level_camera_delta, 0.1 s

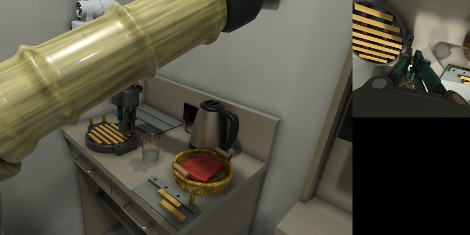R -154 416 810, 0 100 -1, 69 -1 -72, 8. Base. Camera 528, 2 42 91, 100 -5 0

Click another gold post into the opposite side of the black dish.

R493529510501500500492 B500500500
